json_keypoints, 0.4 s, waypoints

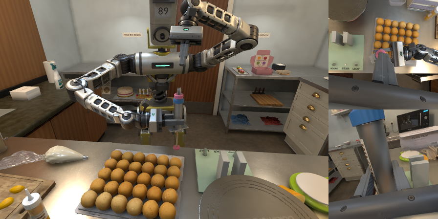R 449 49 226, 4 100 0, 100 -4 0, 33. L 432 50 447, 48 -19 -86, -33 -94 2, 0. Base. Camera 1041 -57 560, -90 6 -44, 7 100 0
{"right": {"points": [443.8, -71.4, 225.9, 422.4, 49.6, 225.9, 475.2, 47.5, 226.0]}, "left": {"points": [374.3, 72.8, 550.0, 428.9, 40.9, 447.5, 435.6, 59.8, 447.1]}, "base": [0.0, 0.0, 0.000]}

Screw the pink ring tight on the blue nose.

{"right": {"points": [469.6, -80.0, 233.4, 470.7, 40.4, 235.5, 490.3, 38.7, 231.8]}, "left": {"points": [379.3, 74.3, 571.1, 445.3, 33.1, 479.2, 453.6, 51.4, 479.2]}}
